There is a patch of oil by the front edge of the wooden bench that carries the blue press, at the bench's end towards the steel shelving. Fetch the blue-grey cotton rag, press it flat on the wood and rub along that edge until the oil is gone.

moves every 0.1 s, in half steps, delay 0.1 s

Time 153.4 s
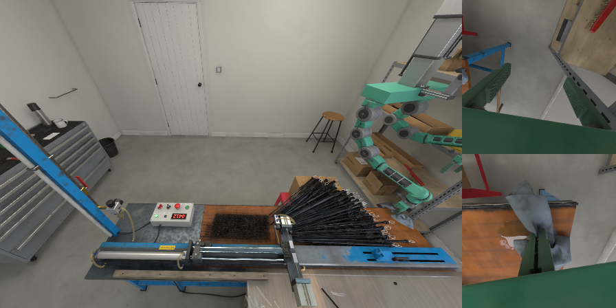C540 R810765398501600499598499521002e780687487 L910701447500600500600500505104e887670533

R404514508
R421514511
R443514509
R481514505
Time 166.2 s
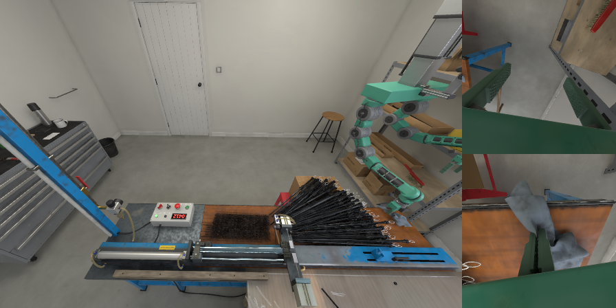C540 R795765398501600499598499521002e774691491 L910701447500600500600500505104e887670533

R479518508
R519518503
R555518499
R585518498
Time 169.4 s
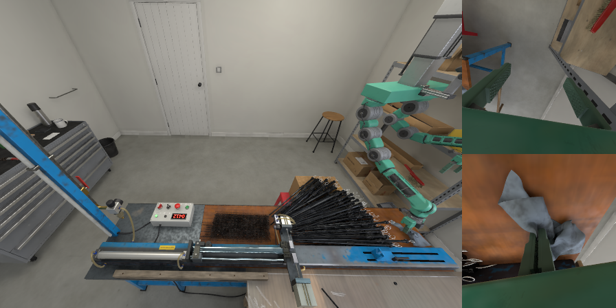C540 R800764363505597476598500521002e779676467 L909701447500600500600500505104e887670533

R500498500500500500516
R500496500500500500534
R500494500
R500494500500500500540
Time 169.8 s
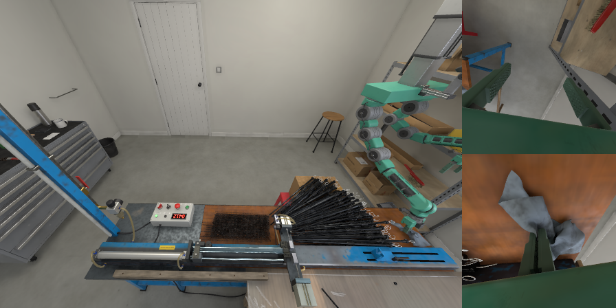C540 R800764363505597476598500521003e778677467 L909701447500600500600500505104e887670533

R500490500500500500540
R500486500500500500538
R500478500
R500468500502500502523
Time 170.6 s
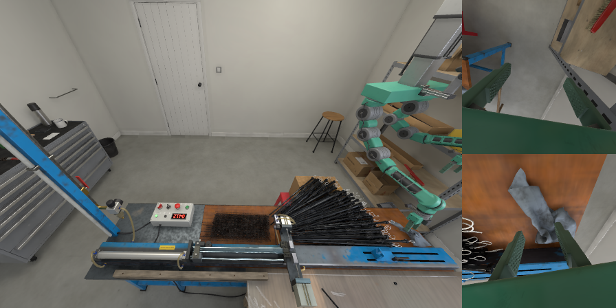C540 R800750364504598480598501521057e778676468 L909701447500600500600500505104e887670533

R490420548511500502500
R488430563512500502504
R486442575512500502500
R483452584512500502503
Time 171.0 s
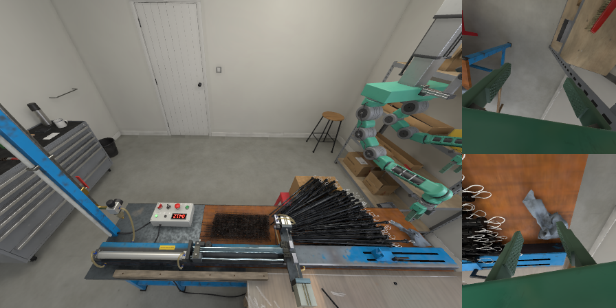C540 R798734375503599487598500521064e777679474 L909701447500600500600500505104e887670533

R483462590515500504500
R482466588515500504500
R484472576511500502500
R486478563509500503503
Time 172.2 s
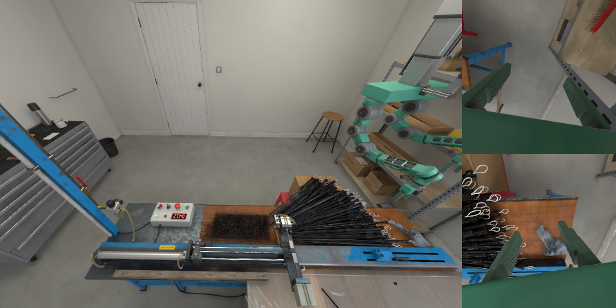C540 R792722402500600500598500521070e774683492 L909701447500600500600500505104e887670533

hold
hold
hold
hold
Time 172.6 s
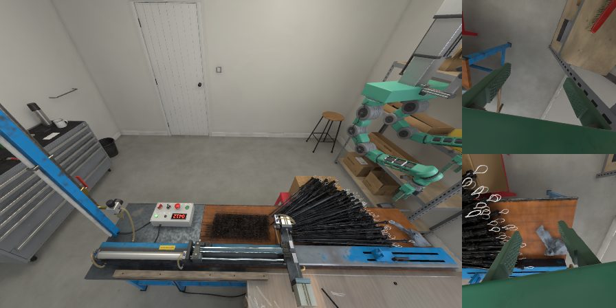C540 R792722402500600500598500521070e774683492 L909701447500600500600500505104e887670533

hold
hold
hold
hold
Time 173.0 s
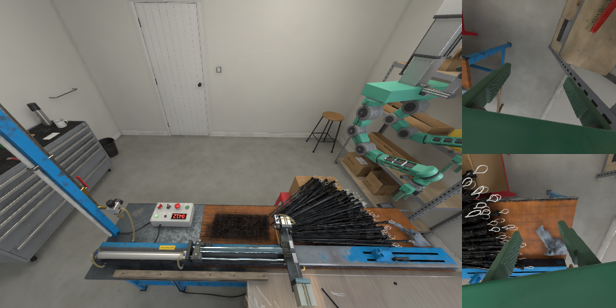C540 R792722402500600500598500521070e774683492 L909701447500600500600500505104e887670533

hold
hold
hold
hold
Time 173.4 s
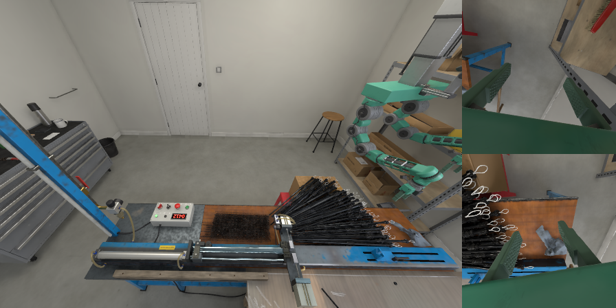C540 R792722402500600500598500521070e774683492 L909701447500600500600500505104e887670533

done
